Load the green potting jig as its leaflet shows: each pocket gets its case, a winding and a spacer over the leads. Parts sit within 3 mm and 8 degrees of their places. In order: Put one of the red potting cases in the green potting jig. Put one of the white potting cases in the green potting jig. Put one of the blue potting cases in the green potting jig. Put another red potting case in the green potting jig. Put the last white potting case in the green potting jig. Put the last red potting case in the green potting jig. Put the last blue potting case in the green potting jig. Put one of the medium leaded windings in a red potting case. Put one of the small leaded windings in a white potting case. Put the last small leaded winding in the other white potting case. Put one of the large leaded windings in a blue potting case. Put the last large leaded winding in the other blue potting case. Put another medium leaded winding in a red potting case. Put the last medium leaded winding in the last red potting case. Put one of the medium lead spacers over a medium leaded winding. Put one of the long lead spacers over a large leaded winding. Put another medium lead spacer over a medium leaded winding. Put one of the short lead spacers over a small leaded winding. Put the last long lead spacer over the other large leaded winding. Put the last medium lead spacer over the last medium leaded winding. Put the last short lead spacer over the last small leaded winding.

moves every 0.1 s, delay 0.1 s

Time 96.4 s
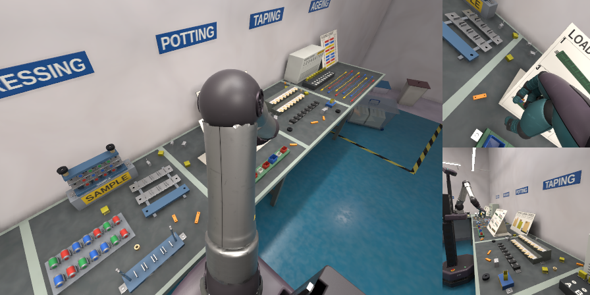C544 R507650385508600498420508559015t515526624i515567625m506543574r490540566l478539559e501537312 E455544

R443500507529484476500t500503500m500500497r500500498l501500498
R456500507524487482500r500500497
R469500507517491487500t500499500i500502500m500500502r500500501l500500501
R477500507513494491500m500500502l500500502e505498498
R479501507511494493500m500500502e508499502
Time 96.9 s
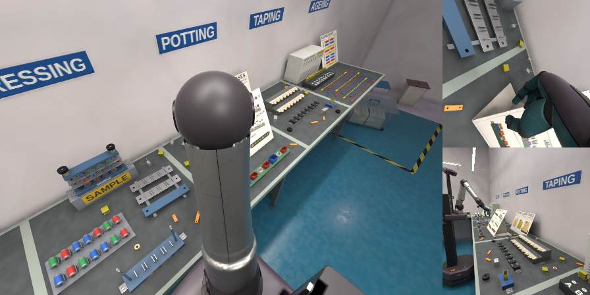C544 R489649390532588535413513547013t515527624i516567625m506543573r490540565l479539559e498534302 E455544

R480501507511495494500m500500501e506501505
R471500515508496495500e498504512
R459500524i499500500e489508521
R452499533e474512524
R452499537e458515521
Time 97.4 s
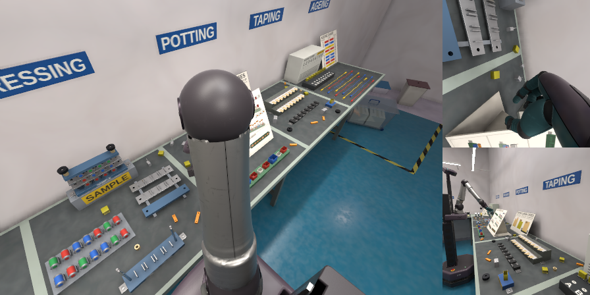C544 R474650399536582545411514544014t515527624i515568625m506543574r490540566l479539559e496536309 E455544

R455498540e446519517
R454498544e440525517
R454498550e439532520
R455498557e443539524
R461499561e452544529
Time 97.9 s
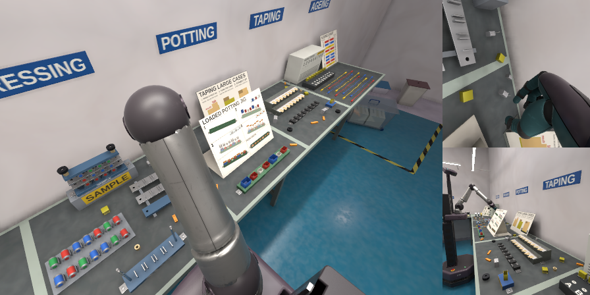C544 R453650420536582545411515544014t515527624i515568625m506543574r490540566l479539559e470549318 E455544

R476501564e468546536
R492505564e484545542
R504518554e497541542
R508532539e504536538
R508543521e507529531
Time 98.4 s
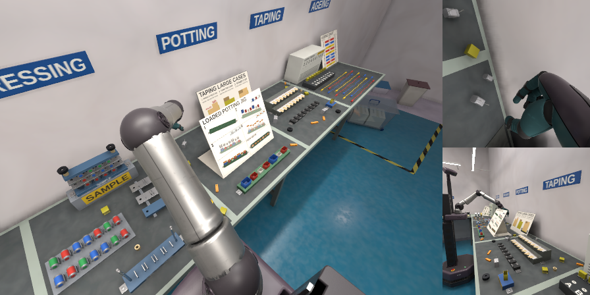C544 R448655445536582545411515544014t515527624i515568625m506543574r490540566l479539559e461568334 E455544

R505546509e508524525
R504541503
R502532500
R502518500
hold
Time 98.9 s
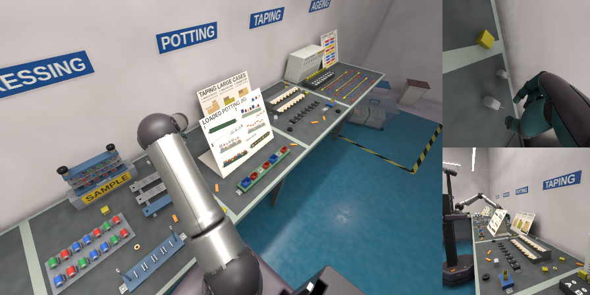C544 R449672448536582545411514544014t515527624i515568625m506543574r490540566l479539559e463576341 E455544

hold
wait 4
R502499499
hold
hold
hold
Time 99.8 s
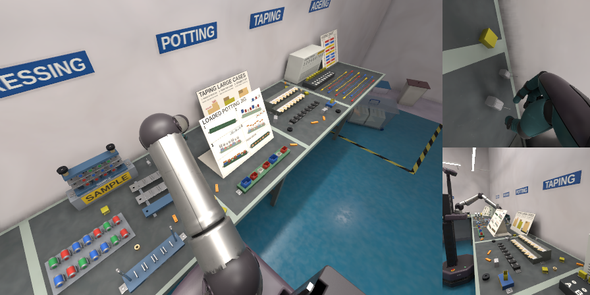C544 R449672448536582545411514544014t515527624i515568625m506543574r490540566l479539559e464576342 E455544

R500506499
R499514499
R499520499
R500522499t500504500i500496500
R500519499500499500500
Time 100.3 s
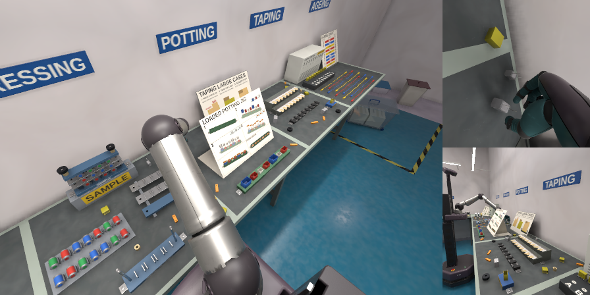C544 R449679448536582545411514544013t515527624i515567625m506543574r490540566l479539559e464579344 E455544

R500516499t500504500i500496500
R500509499t500504500i501496500
Ri501496500
Rt500500499i500499500
Rt500503499i500497499m500500498r500500499l500500499
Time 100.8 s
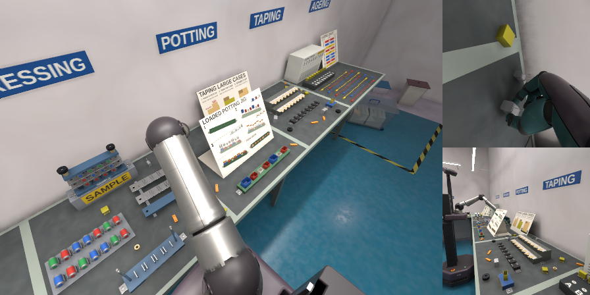C544 R449683448535582545411514543007t515531624i516563626m506543574r490540566l479539559e465581346 E455544

Rm500500497r500500497l500500497
Rt500504499i500496499m500500497
Rm500500497r500500497l500500498
R501498499m500500497r499501498l500501498
R501488499
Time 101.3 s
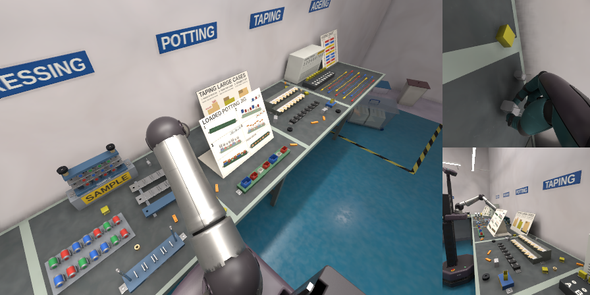C544 R449683448535582545411514543007t515532624i515562625m507544570r490540562l478540556e465581346 E455544

R501474498
R503456493e497474483
R509445485500501500500e500463476
R520450468499504501500
R530465452498507501500
